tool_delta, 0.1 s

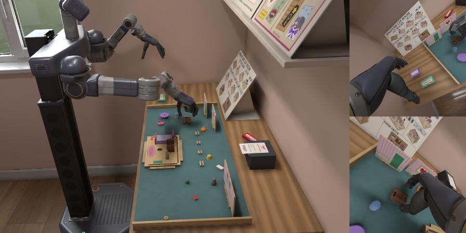R 30 827 1485, 0 100 0, 100 0 -3, 56, tips 15 12 124, 24 82 125, 6 82 125, -10 40 66, -21 39 60. L -157 607 1802, 0 100 0, -100 0 -2, 96, tips 15 12 123, 21 -106 124, 4 -106 125, -13 -107 122, -28 -104 102. Base. Camera 1697, -2 49 87, 100 4 0

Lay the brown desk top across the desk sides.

R500500502500500499499t500500500i500500500m500500500r500500500l500500500 L500500500500500500500 B500500500
